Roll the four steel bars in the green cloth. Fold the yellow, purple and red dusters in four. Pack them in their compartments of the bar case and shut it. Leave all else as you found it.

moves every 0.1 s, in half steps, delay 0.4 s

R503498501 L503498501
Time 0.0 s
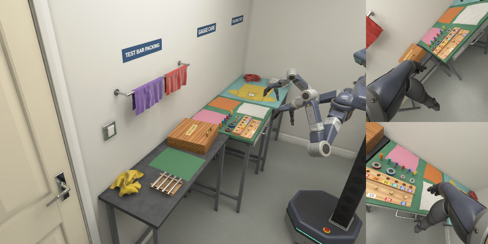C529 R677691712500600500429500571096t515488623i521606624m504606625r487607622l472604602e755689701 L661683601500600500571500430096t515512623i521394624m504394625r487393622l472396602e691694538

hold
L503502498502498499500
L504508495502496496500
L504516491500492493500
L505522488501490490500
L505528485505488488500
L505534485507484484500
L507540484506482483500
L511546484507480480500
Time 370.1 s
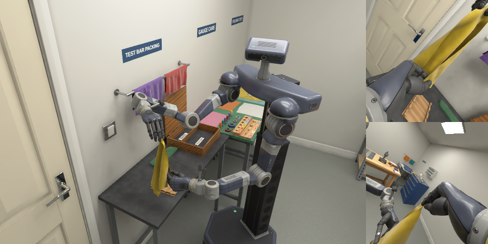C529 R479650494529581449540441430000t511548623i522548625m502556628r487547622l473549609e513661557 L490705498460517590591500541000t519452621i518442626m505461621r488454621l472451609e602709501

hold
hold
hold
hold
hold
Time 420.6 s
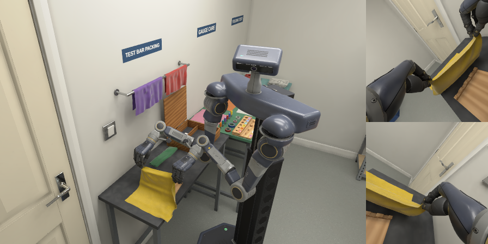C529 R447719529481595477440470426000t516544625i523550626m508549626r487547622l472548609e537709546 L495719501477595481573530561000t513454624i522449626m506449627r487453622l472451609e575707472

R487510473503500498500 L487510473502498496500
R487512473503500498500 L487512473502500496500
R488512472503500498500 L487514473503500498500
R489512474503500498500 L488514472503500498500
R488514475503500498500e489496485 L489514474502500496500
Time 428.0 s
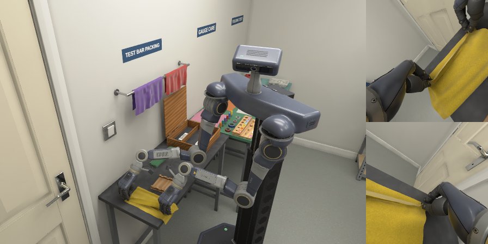C529 R431749499493599491437488423000t516544624i523550626m508549626r487547622l472548609e525705537 L482747476494600494573509568000t513454624i523449626m506448627r487453622l472451609e577708465

R501502497t503528486i496483492m497492495r500502500l500503500 L500500496t505473486i497518492m499510494r500497500l500497500
R500500496t500511495i498493497m497499498r500505500l499505500 L497500495t503491496i498507497m498504497r500495500l499495500
R497500495t499492499i499507499m498510499r500512500l500511500 L497498495t502511500i499492499m499492500r500488500l500488500
R496498493t499496500i498503499m499504499r500505500l500505500 L497498495t503506500i500498499m500498498r500495500l500496500
R497498495t500487500i498513499m499512499r501508500l501509500 L497498495t504515500i500488499m500487500r500490500l500492500
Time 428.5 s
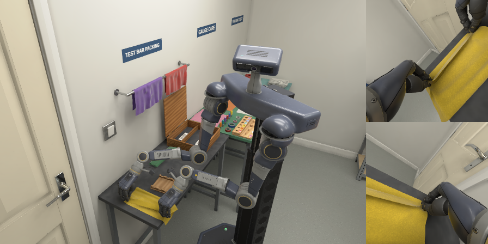C529 R431750499490599488438485423000t516544624i523550626m508549626r487547622l472549609e526705538 L482750475489599490572515567000t513454624i523449626m506448627r487453622l472451609e579709465

R500496496t501493501i498507500m499505500l501504500 L498496497t501507501i500496500m500497499r500497500l500497500
R500496496t500490500i499510500m500509500r500509500l500507500 L498496497t500511500i500491500m500491499r500491500l499490500
R499496494t500496500i500503500m500504500l500506500 L498496497t499504500i500497500m500497499r500495500l500494500
R499498494t500493500i501506500m500507500r500508500l500508500 L497498495t500507500i500493500m500493500r500492500l500491500
R497498495t500496500i500503500m500504500r500504500 L495498496t500503500i500497500m500497500r500496500l501496500
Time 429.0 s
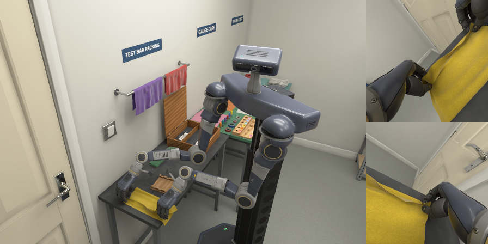C529 R429750497490599488438485423004t515538624i522556625m504557625r487556622l472558609e524705537 L480750473489599490572515568004t515462624i521443625m504443626r487443622l472442609e578708465

R497498495t500493500i500506500m500506500r500506500l500507500 L497498495t500507500i500493500m500494500r500493500l501494500
R498496497 L498498497t500505500l500496500
R501496497t500497500
L502498499
hold
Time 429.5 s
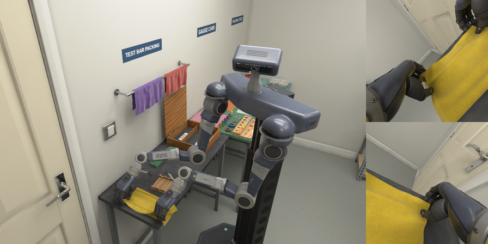C529 R428750496490599488438485423026t515527624i521567625m504568625r488568622l472569609e523704536 L479749472489599490572515568025t515473624i521433625m504433625r487433622l472430609e577708465

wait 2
L500500500
L498502501
L500502500
L503502501
L503504501
